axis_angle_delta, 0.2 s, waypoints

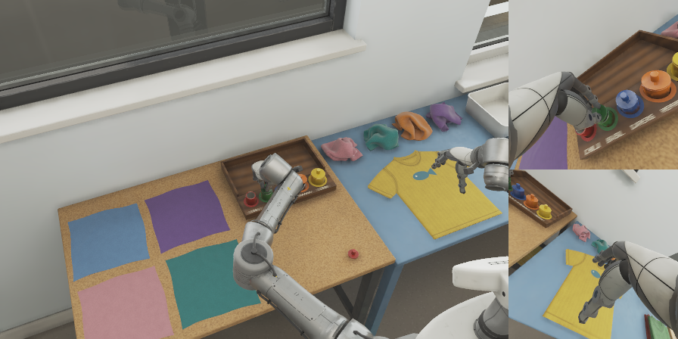R 549 -330 207, 0 0 -100, 100 0 0, 104, tips 9 -10 133, 25 112 135, 7 113 135, -11 113 131. L 840 186 89, 0 -1 -100, -100 0 0, 4, tips 17 -39 134, 25 -63 135, 6 -57 135, -11 -47 60. Base. Camera -161 619 1338, 64 -25 -73, -38 -93 -2

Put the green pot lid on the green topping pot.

right position: 0.0 0.0 0.0; rotation: -0.56 -0.83 -0.02 0.1
left position: 0.0 0.0 -0.8; rotation: 0.95 -0.26 -0.19 0.4; gripper: 0.0; thumb: -0.3 -0.9 -0.2; index: -0.1 0.6 -0.2; middle: 0.0 0.4 -0.2; ring: 0.0 0.1 0.0
base: 0.0 0.0 -0.1
